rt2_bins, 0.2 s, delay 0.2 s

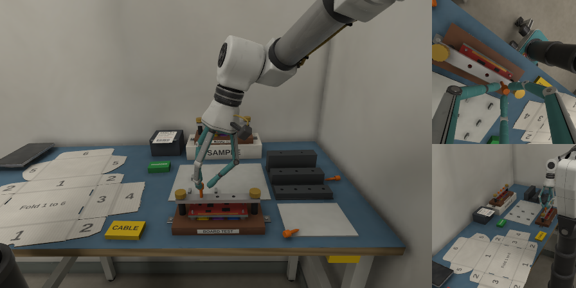R 273 -342 114, -5 30 -95, -13 94 30, 19, tips 0 -16 199, 14 8 199, -14 8 199. Base. Camera -218 -435 435, 91 11 -41, 10 -99 -4

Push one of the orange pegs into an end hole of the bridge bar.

0 128 130 130 110 126 128 244 128 130 128 126 127 128 129 127 128 128 128 128
